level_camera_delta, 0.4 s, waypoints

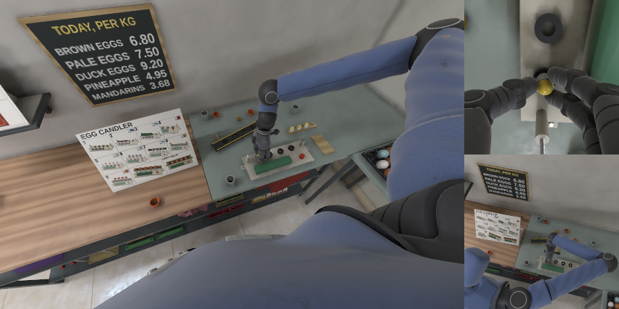R 134 741 491, 0 100 -1, 33 -1 -95, 9, tips 0 -16 175, 15 16 177, -15 15 177. Base. Head -14 56. Camera 789, 0 83 55, 100 0 0

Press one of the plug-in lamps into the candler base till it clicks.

R500499500500500500501t500499500i500502500m500502500 B500500500
